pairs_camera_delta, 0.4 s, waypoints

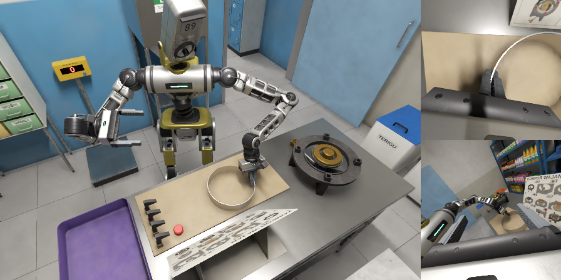R -246 -43 809, 99 0 13, 6 88 -47, 110. L 194 191 1079, 11 89 44, -96 21 -18, 4. Base. Camera 946, -1 -70 -71

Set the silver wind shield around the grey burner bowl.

R: position x=+0 y=+0 z=+0 | L: position x=+20 y=-54 z=-39 rotation rx=-0.3 ry=-7.6 rz=-6.8 grip=-3 | base forward=+0 left=+0 turn_left=+0.0
